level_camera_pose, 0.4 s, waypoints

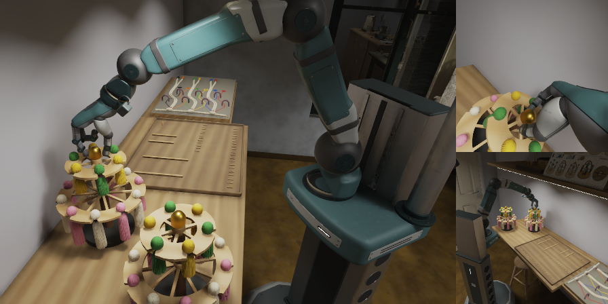R -300 396 632, 0 100 0, -100 0 -2, 18, tips 13 25 124, 17 71 126, 7 44 70. Base. Camera 658, 3 51 86, 100 -6 0
R425599408500600500400500498018t500500500i500500500m500500500 B500500500

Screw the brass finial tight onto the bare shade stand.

R425599408500600500400500498002t488512500i512487499
